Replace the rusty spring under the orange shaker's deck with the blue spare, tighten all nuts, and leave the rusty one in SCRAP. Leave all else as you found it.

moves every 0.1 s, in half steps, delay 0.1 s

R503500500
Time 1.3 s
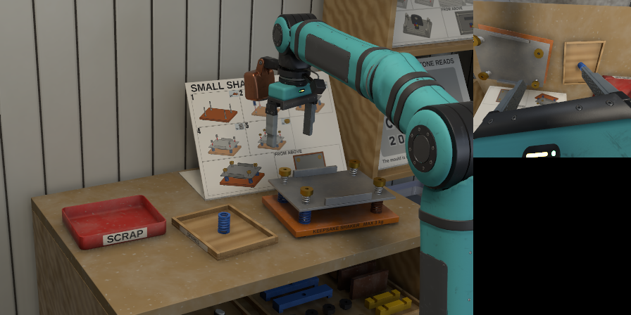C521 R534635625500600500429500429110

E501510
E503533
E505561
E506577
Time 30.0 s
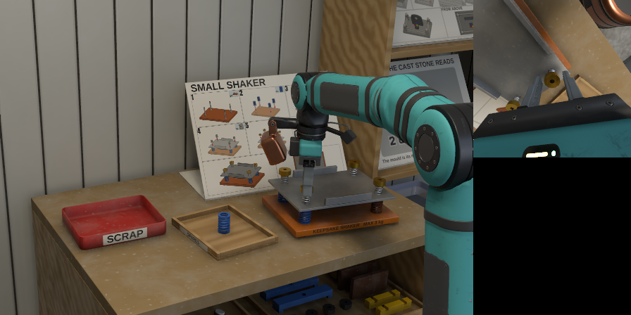C521 R545666626500600499481499402041

R504500500500640500500
R504500499500640500500
R503500500500624500500
R503500499500582500500
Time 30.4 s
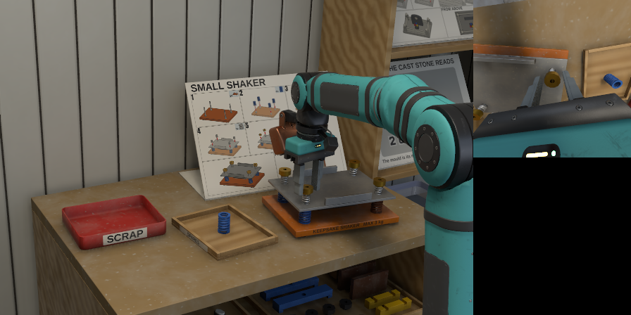C521 R545666626500600499415500448041

R502500501500520500460
R502500500500450500500
R502500500500398500500
R504500499500370500500
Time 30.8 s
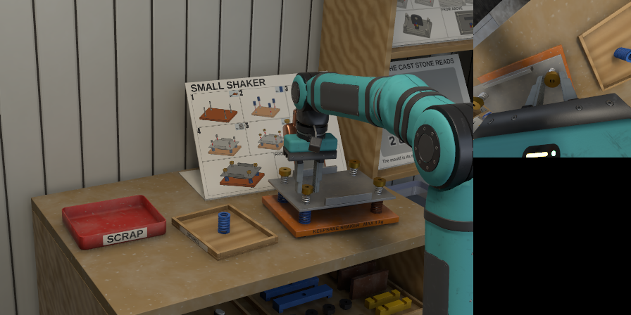C521 R545666626500600500404500472029

R504500500500362500500
R503500500502362501500
R503500500500362500500
R504500500500362500500
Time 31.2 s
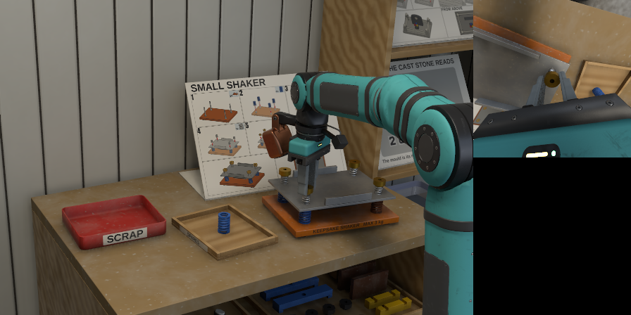C521 R545666626500600500452500413028

R504500501500360500500
R504500500500360500500
R504500500500362500500
R504500501500362500500
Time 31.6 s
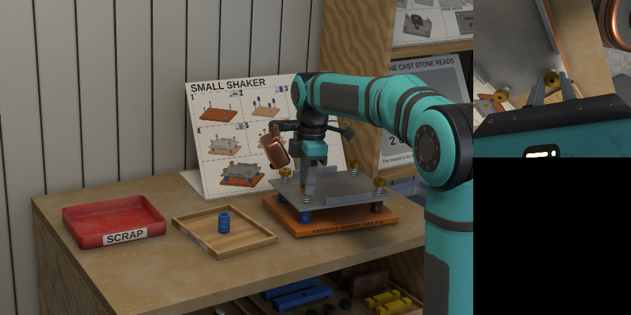C521 R545665626500600500531500405028

R504498500499362502500
R504496501500362500500
R503494500500362500500
R503494501500384500500
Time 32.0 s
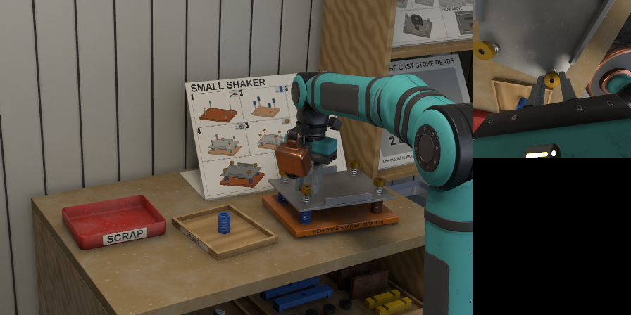C521 R545665626500600500590500457028

R502498500500426500500
R504500500
R504500500500492500500
hold
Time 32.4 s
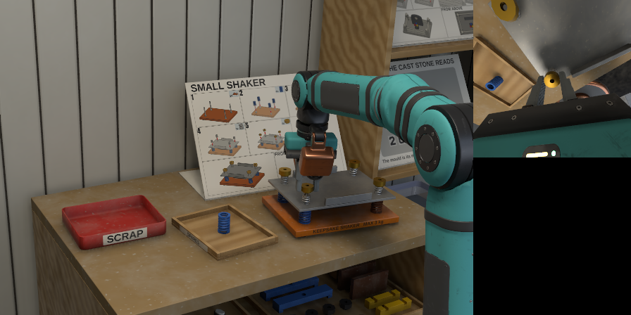C521 R545665626500600500600500508028

hold
R502486500
R498472496500504500500
R484472477500522500500
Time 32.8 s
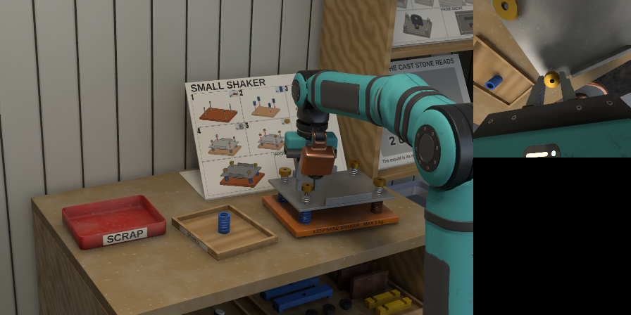C521 R545664626500600500600500508028

R466486453500548500500
R440514425500576500500
R424534404500596500500
R414548393500608502500
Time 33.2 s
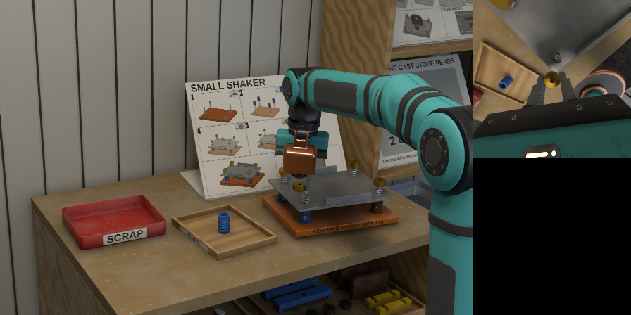C521 R538662618501600500598499479028

R413554388501612502500
R413554389499612503500
R412554391500612503500
R417556397499606501500
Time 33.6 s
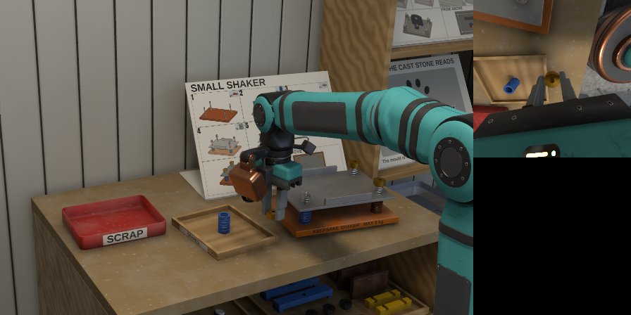C521 R523671599501600500565500424028

R428564409499592502500
R444572429499572502500
R468572457499542504500
R488564481
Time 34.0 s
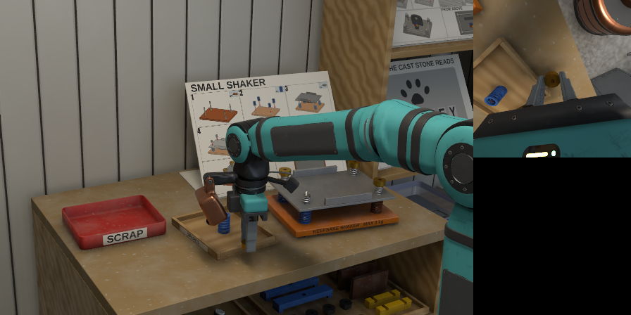C521 R511682585501600500518500402028

R501544496500504502500
R502524500
hold
hold
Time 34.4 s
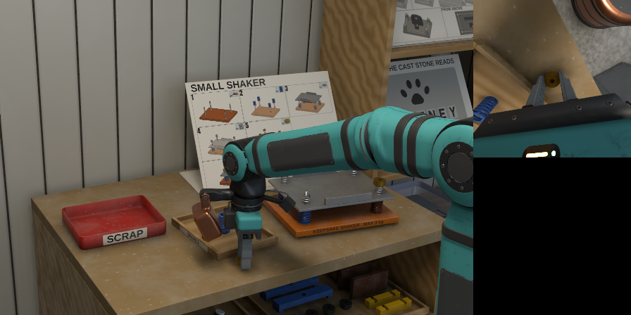C521 R510689583500600500514500401028

hold
R504502501500500500515
hold
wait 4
R502500500
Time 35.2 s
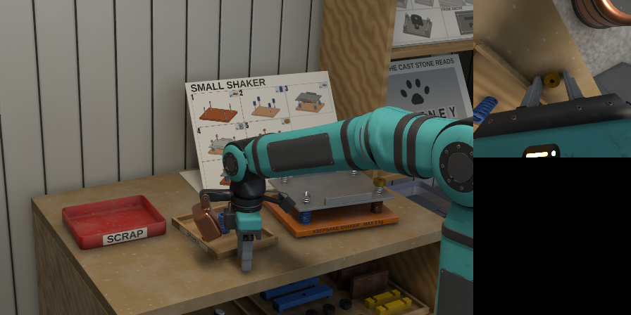C521 R510689583500600500514500401043

hold
R502492500
R502478500
R502450500
R502414500
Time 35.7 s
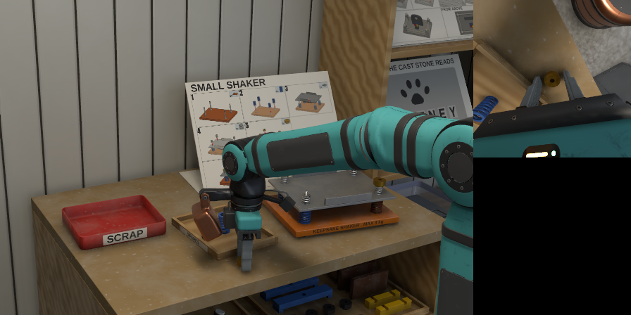C521 R510688584500600500514500401043

R509392507500508500489
R525390526500528500500
R545410552500554500500
R571442583500586500500
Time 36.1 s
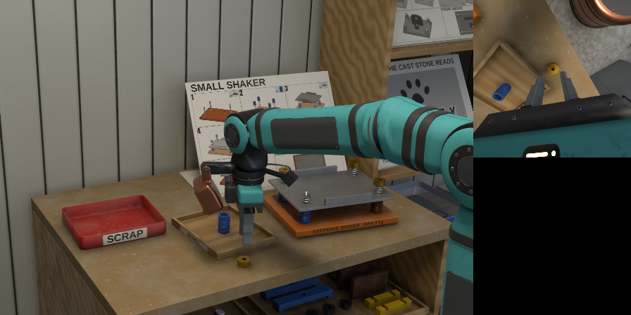C521 R511673585500600500509500400032

R587464605500608500500
R597478615500620500500
R600480619500624500500
R600482618500624500500
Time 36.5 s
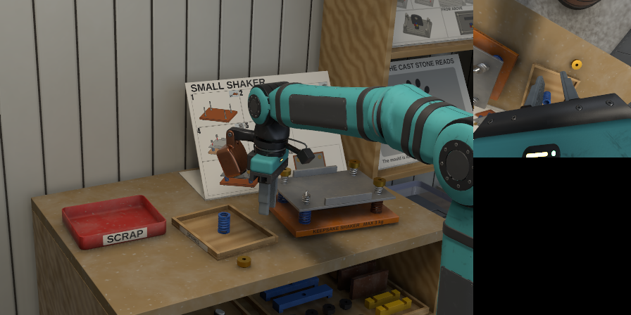C521 R524664600500600500455499411032

R597484615502620499500
R591490605501610499500
R575500584501590498500
R549512553501556498500
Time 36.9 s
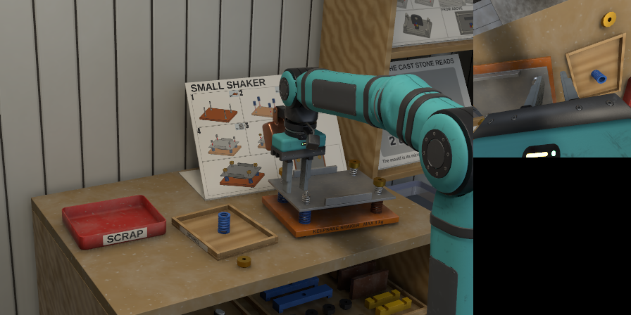C521 R539661619499600500408499461032

R524518525501528498500
hold
hold
hold
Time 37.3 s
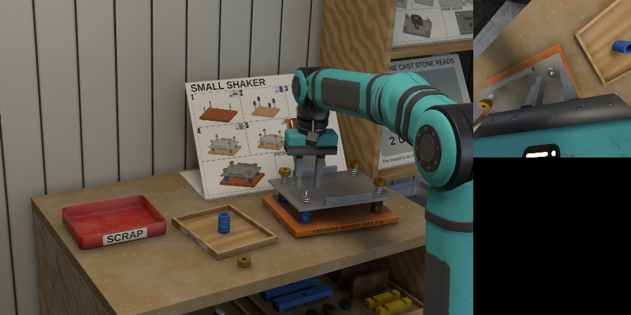C521 R545663626500600500401500486032

hold
R502512502
R502524502
R502538502
R502542500
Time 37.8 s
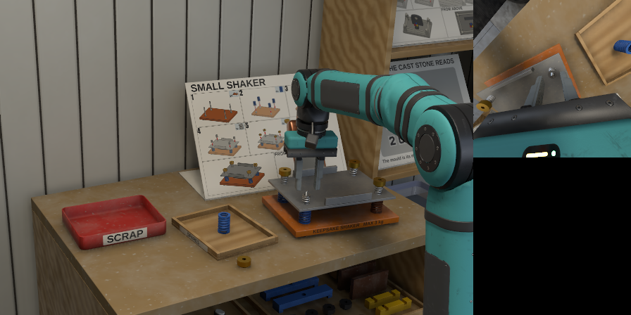C521 R545665626500600500401500486032

R502538498
R502528498
R504516501
R504506501500500500468
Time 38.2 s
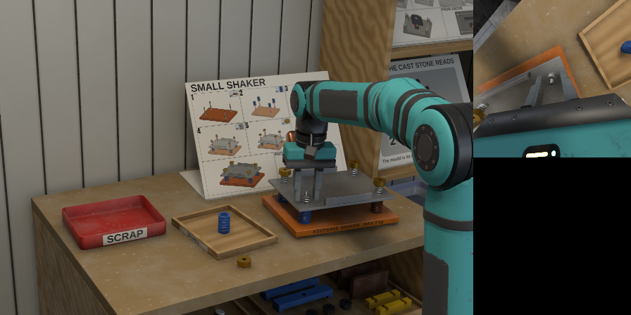C521 R545671626500600500401500486032

hold
hold
hold
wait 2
R502486500
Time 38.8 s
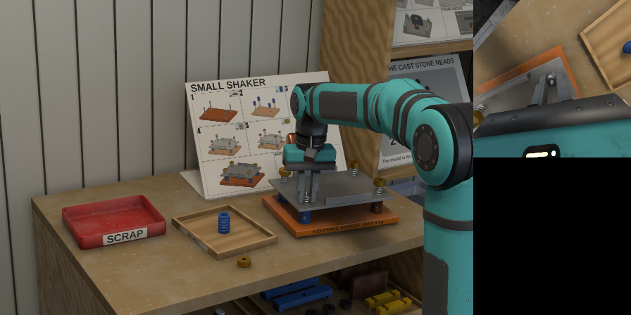C521 R545672626500600500401500486017

R502468500
R502444500
R500430498500504500500
R485436492500524500500
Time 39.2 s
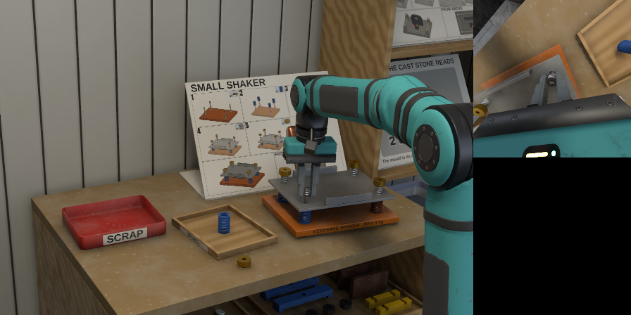C521 R545666626500600500401500486017

R466454485500550500500
R442488476500582500500
R425518470500604500500
R416544466500616502500
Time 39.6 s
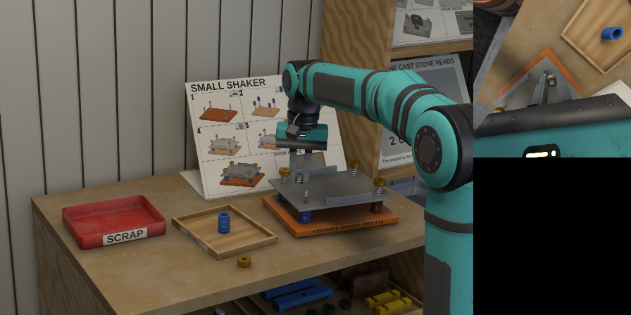C521 R539659624501600500402501518017

R412560464501620502500
R412570464501622502500
R413572463500622500500
R425576468499608501500
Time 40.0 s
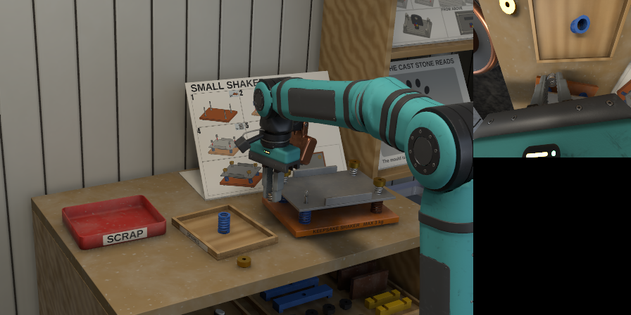C521 R523669618500600500437500577017

R440580474499586502500
R465580484499556502500
R483572493
R497552497
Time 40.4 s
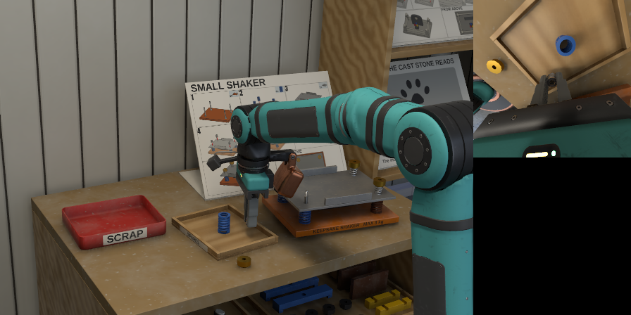C521 R513682614500600500480500598017

R502530500
R504514501
hold
hold
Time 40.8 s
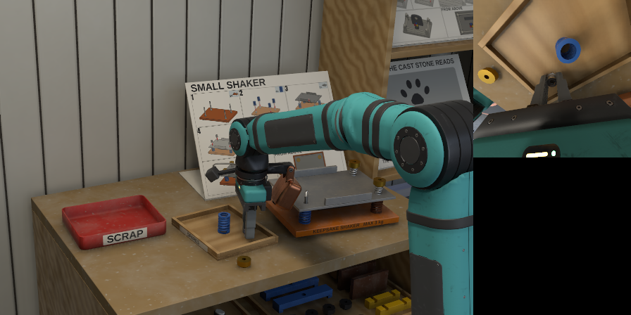C521 R513688613500600500482500598017

R502502500500500500515
hold
hold
hold
R504494501
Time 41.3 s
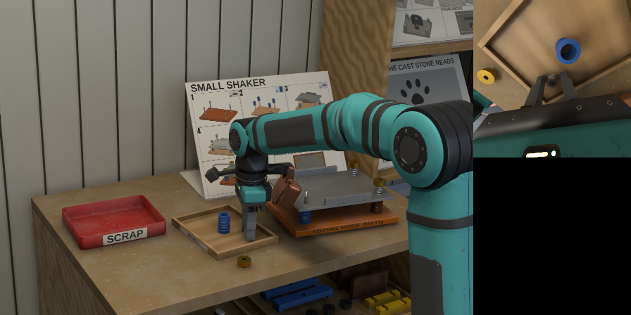C521 R513688613500600500482500598032

R504476501
R511454504500504500500
R534428512500518500500
R565414524500534500511
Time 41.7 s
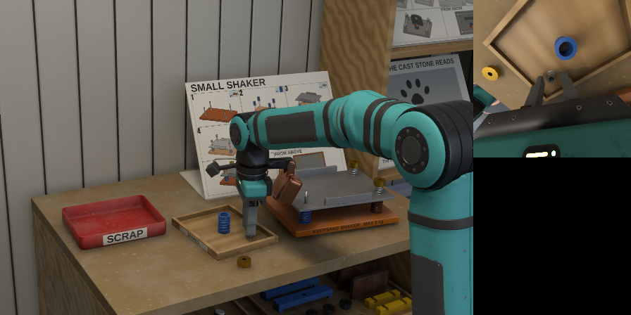C521 R513683614500600500483500599032

R598404536500552500500
R616404544500564500500
R627406549500570500500
R630408550500572500500
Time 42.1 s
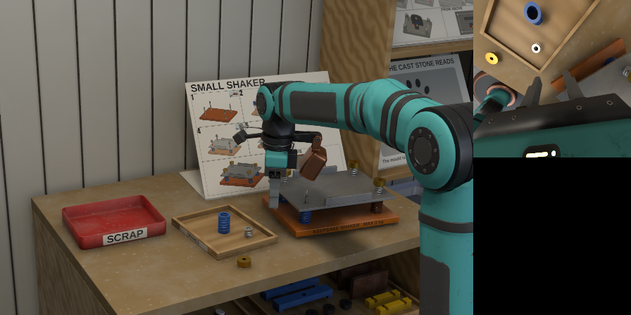C521 R529668620500600500513500599043

R633416551500574500500
R639432553499576498500
R644464555499578498500
R650496558499582498500
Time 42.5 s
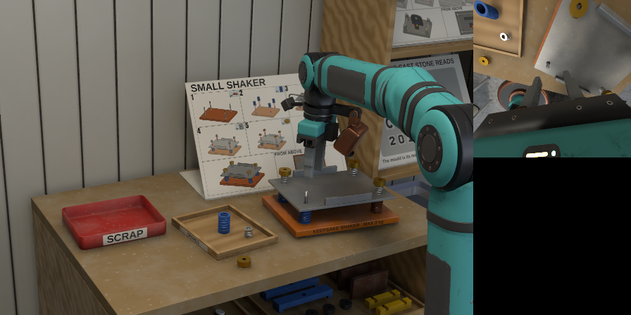C521 R551654628500600500554500584043

R654520559500584500500
R655530559500584500500
R644536556501578498500
R623538546499566497500
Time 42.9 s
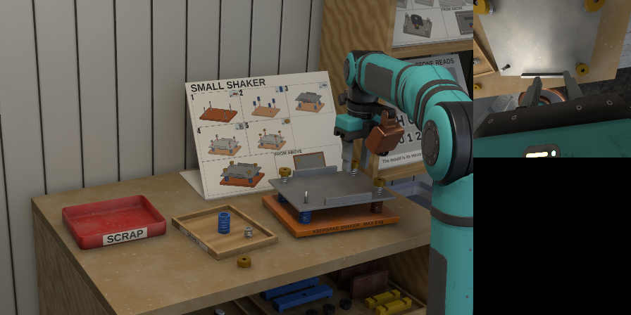C521 R576656638499600500587501549043

R581536531501544498500
R543532516501524498500
R515520505
hold
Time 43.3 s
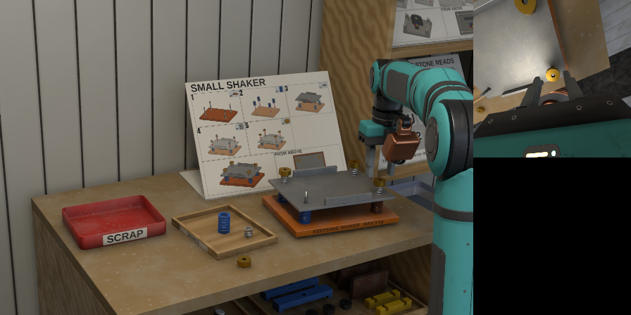C521 R589662643500600500597500525043

R504502501500500500500
R502502500
hold
hold
R502512499
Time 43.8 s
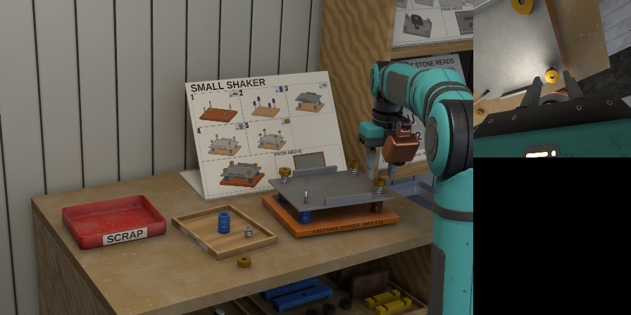C521 R590662643500600500597500525043

R502524499
R502530499
R502526501
hold
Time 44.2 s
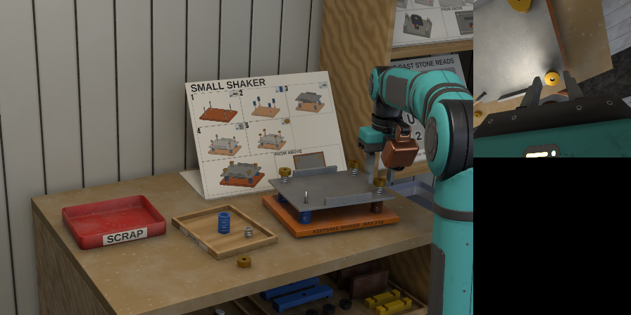C521 R590666643500600500597500525043

R504506501500492500460
R504502499500454500460
R504502499500410500461
R503502499500376500500
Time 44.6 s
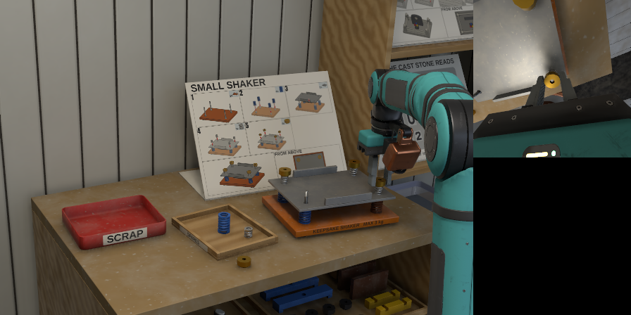C521 R590667643500600500593500537029

R503502499500364500500
R503500500500362500500
R503500500500362500500
R503500501500362500500
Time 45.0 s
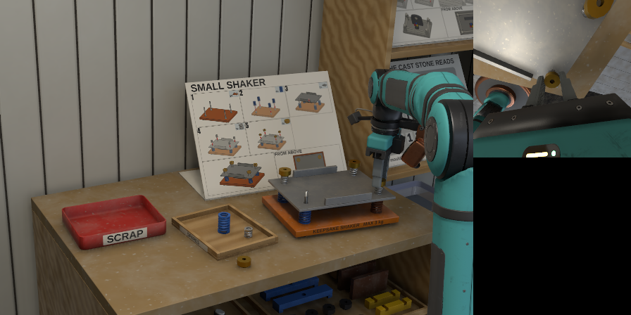C521 R590667643500600500539500592029

R504500501500362500500
R504500500500362500500
R504500500500362500500
R504500501500362500500
